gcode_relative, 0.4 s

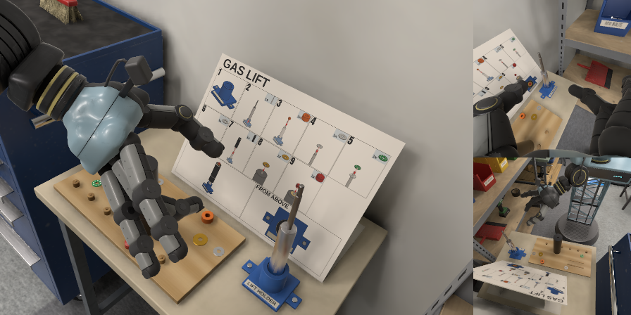R 657 -258 1046, 55 -65 -53, -80 -59 -11, 77, tips 0 -59 176, 30 124 156, 0 42 172, -30 125 157. Camera 414 -522 1393, 58 49 -65, 71 -69 11

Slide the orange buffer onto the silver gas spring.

G91 G1 X1.7 Y27.9 Z1.3 A8.9 B5.8 C-2.8 S48.0
M100 (thumb) 0.0 10.7 -8.0
M100 (middle) 0.0 -13.3 -6.3
